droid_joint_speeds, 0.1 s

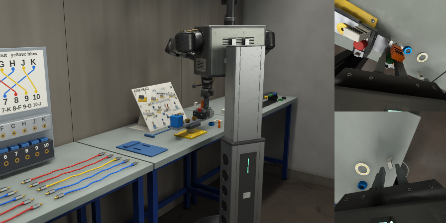R joints 80 35 -125 116 -55 -24 16, 377 -258 80, 0 0 -100, -50 -86 0, 29. L joints 86 -10 -117 113 -68 -14 76, 319 -6 146, 0 1 -100, 71 -70 0, 23. Torso joints 931. Base. Camera -1653 1040 613, 91 -36 -22, -37 -93 -1

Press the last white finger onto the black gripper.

[0.00, 0.01, 0.00, -0.03, 0.01, 0.02, -0.03, 0.74, -0.07, 0.00, -0.05, -0.10, 0.03, -0.03, -0.09, 0.99, -0.001, 0.000, 0.000, 0.00]
